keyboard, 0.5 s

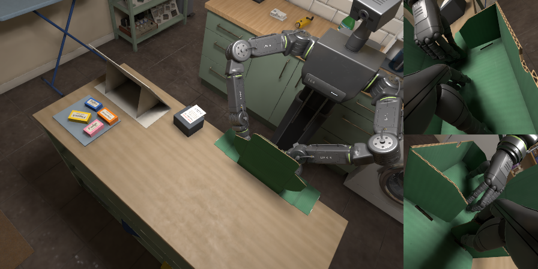R 341 1046 655, -7 98 -17, 74 -6 -67, 0, tips 13 34 104, 17 45 105, 4 45 105, -11 45 102, -25 44 92. L 455 1061 606, 5 100 -1, 96 -6 -28, 81, tips 12 10 103, 18 -88 105, 3 -92 105, -10 -89 102, -24 -87 86. Base. Camera 1918, 9 81 58, 99 -12 0

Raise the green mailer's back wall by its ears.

R> f9 i11 q5 l9 little -3 0 1 L> x1 middle 1 2 0
